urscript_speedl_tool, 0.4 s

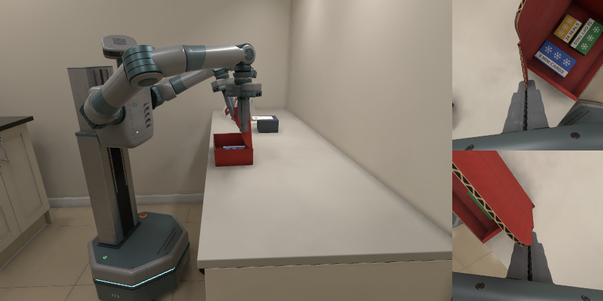R 62 255 946, 2 100 -6, 77 -5 -64, 2. L 30 256 1229, 28 94 -18, -67 6 -74, 2. Base. Camera 1274, -1 34 94, 100 2 0

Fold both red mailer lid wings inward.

speedl(in_tool([-0.012, -0.041, 0.014, -0.09, 0.22, 0.64]), a=5) # right
rq_move(255) # right
speedl(in_tool([-0.015, 0.058, 0.016, 0.31, 0.24, -0.57]), a=5) # left
rq_move(255) # left
set_base([0.000, 0.000, 0.000])
